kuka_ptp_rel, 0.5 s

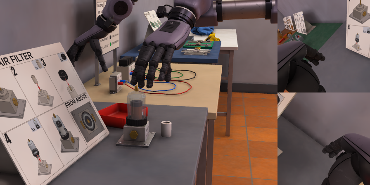R joints 39 -18 31 149 37 -153, 621 45 173, 0 0 -100, 100 0 0, 96, tips 15 -12 123, 26 105 124, 5 106 125, -16 106 122, -40 102 103. L joints -19 6 105 -33 -68 77, 346 399 217, 11 4 -99, -42 -90 -8, 96, tips 15 12 123, 26 -105 124, 5 -106 125, -16 -106 122, -40 -102 103. Torso joints 772. Base. Camera 184 1358 410, 20 -95 -23, -98 -20 0

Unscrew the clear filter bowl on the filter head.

L: PTP_REL {A1 -9.42, A2 12.15, A3 4.19, A4 18.01, A5 26.72, A6 -30.99}
